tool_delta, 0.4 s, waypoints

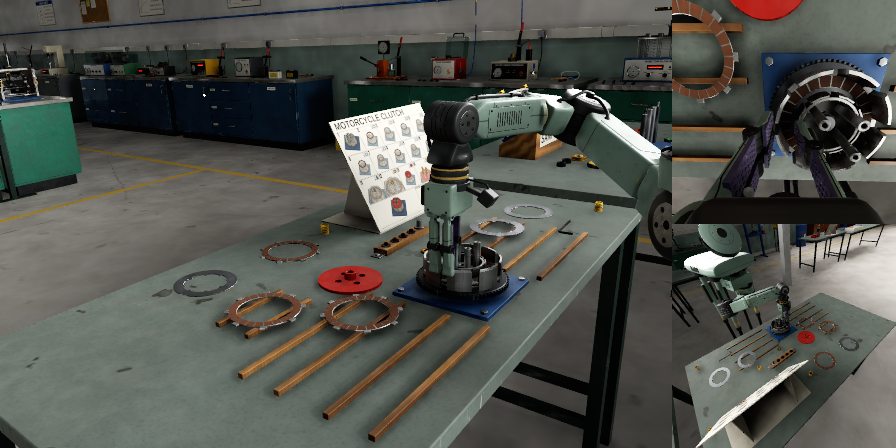R 182 390 947, -1 100 -1, 62 2 79, 27. Base. Camera 468, -1 31 95, 100 4 0

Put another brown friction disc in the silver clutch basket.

R500500482500500500501 B499500500
